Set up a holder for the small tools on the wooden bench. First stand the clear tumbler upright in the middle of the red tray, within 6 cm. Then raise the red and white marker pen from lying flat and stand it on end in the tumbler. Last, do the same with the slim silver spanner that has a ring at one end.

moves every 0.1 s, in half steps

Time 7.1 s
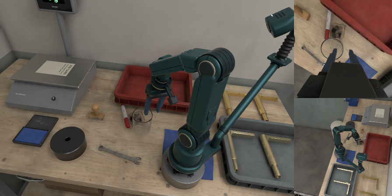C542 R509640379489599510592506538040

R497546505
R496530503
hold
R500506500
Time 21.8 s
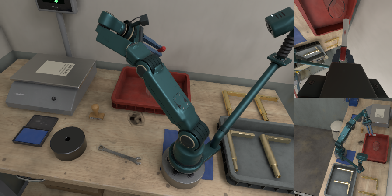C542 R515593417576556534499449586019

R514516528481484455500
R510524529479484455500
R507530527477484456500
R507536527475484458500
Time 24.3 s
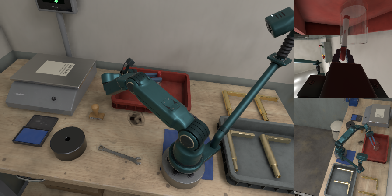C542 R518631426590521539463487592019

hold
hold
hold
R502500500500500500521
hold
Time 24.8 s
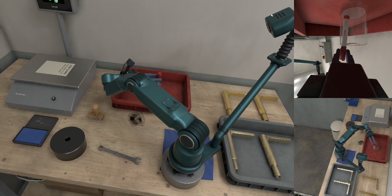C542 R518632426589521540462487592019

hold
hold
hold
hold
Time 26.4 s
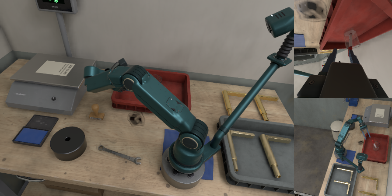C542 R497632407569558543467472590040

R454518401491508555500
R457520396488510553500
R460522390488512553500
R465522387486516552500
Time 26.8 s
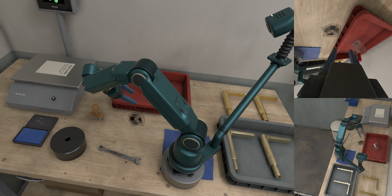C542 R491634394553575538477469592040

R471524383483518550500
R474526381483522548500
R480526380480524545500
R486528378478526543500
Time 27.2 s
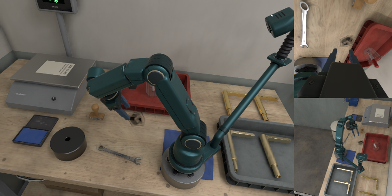C542 R486638376534590528494472596040

R491528382478528541500
R497528384478530541500
R503526391477532537500
R506526399476534535500
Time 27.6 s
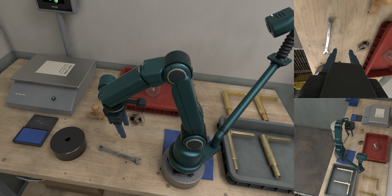C542 R485643356513598512515486598040

R508530415479530529500
R509532433482526522500
R508524458
hold
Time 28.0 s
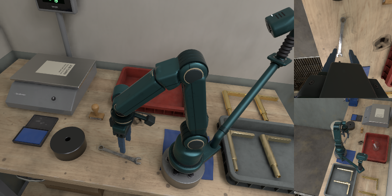C542 R486647344501600502530498595040

R502506491496504503500
hold
hold
hold
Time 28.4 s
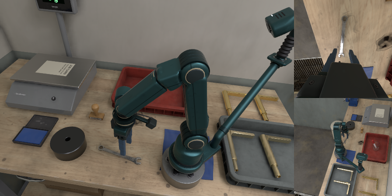C542 R486648343500600500532500595040

R498522498
R495544495
R497560495
R497564496
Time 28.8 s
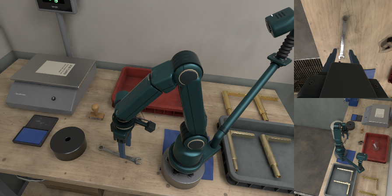C542 R486653343500600500532500595040

R498556498
R500548498
R500532498
hold
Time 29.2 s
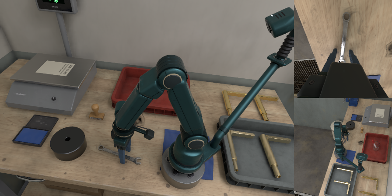C542 R486661342500600500532500595040

R500506500
hold
hold
R500500500500500500460
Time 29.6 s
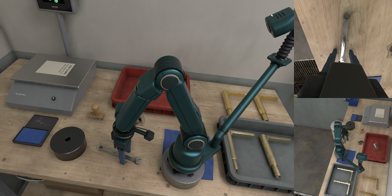C542 R486662342500600500532500595037

hold
hold
hold
R498486502500498500500
R495464503500496500500
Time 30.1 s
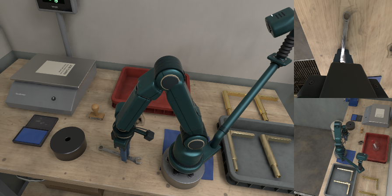C542 R486662342500600500532500595013

R486440513502488500500
R475426527505476497500
R466422545511466496500
R461424561515458493500
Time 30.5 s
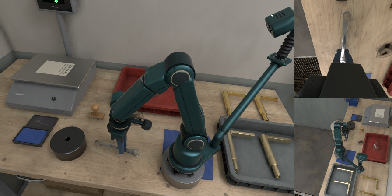C542 R483653344501600501525498597013

R459426571519454492500
R461426581520452490500
R467426588522452487500
R472424593524454485500
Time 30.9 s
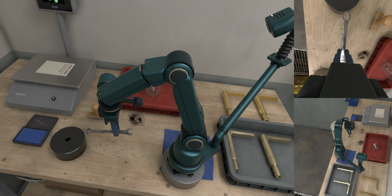C542 R476640357504599512497488599013

R477422598525456483500
R482420604527456480500
R489418608526458478500
R496418611528460476500
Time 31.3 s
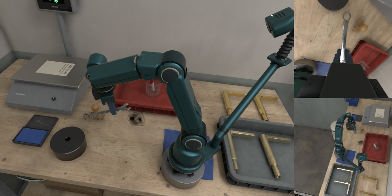C542 R473628372509596527472477593013

R502418614527462472500
R508420615527464470500
R515424615526468466500
R521426614525470462500
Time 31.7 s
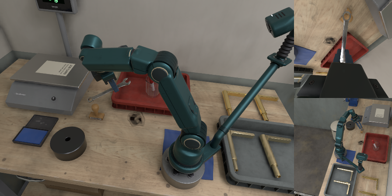C542 R473617388515590540453471583013

R528430613524474458500
R536434609522476457500
R543440604522480455500
R550446600519484451500
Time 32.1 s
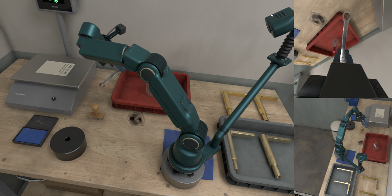C542 R478606407528579555434474571013

R557450593517488450500
R562456588514492448500
R567460579512494449500
R570466574510498447500
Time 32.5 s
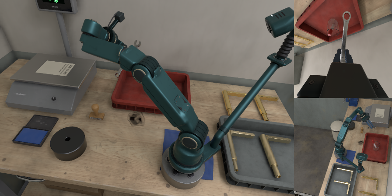C542 R488599421544564563425488565013

R572468567508500447500
R573474561506504446500
R572476555504506446500
R571482551504506446500
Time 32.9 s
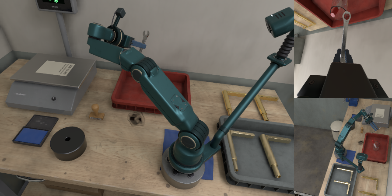C542 R499594431561547564425507566013

R569488548502508447500
R566494546500508447500
R559514541498506449500
R552542537497506454500
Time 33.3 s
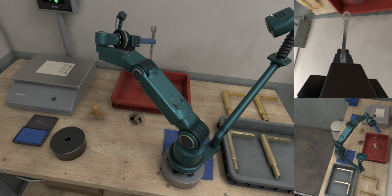C542 R509593438574527561433527569013

R538570527497504464500
R524586518497502476500
R514576507
R506550501
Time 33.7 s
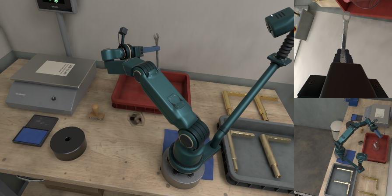C542 R514604442579515560439539570013

hold
hold
hold
hold
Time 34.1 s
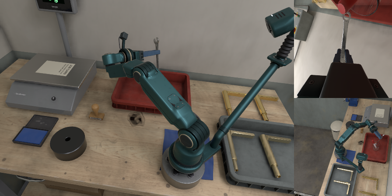C542 R514607442578515560439539569013

R500500500
R500516500
R500546500
R500576500
R500596500
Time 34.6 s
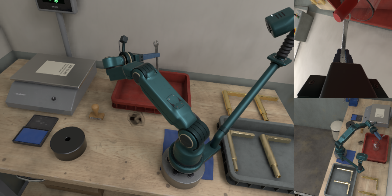C542 R514612442579515560439539569013

R500598500500500502500
R500590500
R500574500
R500560500
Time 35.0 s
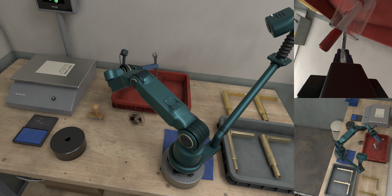C542 R514627442578515560439538570013

R500542500
R500526500
hold
hold
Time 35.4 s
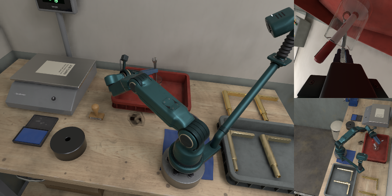C542 R514632442578516560439538570013

hold
hold
R500500500500500500510
hold
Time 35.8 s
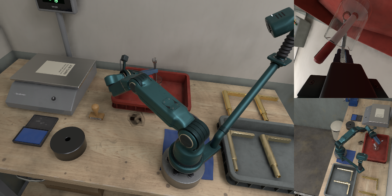C542 R514632442578516560439538570023

hold
hold
R493496493
R478488484
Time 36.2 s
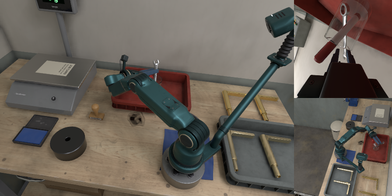C542 R514632441578516560439538570023

R464472472
R455450466
R455426466
R462404471
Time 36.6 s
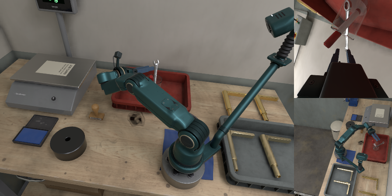C542 R507624437578516560439538569023

R473396479
R483400487
R492420491
R497450496
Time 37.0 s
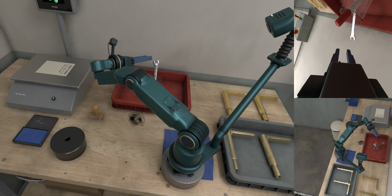C542 R505610434578516560439538569023

hold
hold
R500496500
hold
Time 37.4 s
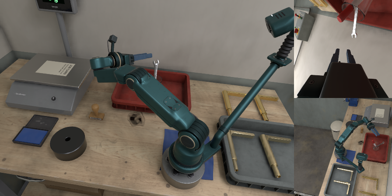C542 R505608434578516560439538570023

hold
hold
hold
hold
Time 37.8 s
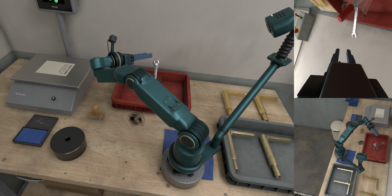C542 R505608434578516560439538570023

hold
hold
hold
hold
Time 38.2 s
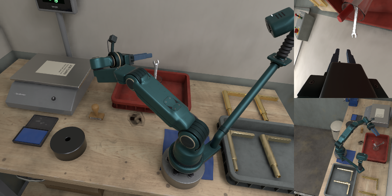C542 R505608434578516560439538570023

done
